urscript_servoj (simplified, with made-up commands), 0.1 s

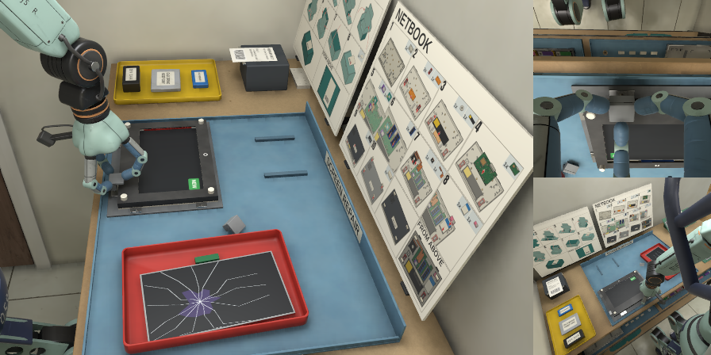R joints -26 -4 142 -18 26 -13, 259 119 38, 12 0 -99, 58 81 7, 29, tips 0 -24 133, 20 12 132, -18 9 132. Torso joints 149. Base. Camera 297 -645 662, 25 73 -64, 96 -28 6
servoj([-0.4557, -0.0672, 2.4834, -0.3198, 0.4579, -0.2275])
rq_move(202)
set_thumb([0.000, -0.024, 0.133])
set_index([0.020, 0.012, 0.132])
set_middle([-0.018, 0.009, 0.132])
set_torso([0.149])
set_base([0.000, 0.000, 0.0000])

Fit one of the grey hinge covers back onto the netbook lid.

servoj([-0.4543, -0.0563, 2.4874, -0.3288, 0.4430, -0.2184])
rq_move(228)
set_thumb([0.000, -0.010, 0.125])
set_index([0.002, 0.001, 0.120])
set_middle([-0.002, 0.001, 0.121])
set_base([0.000, 0.000, 0.0002])
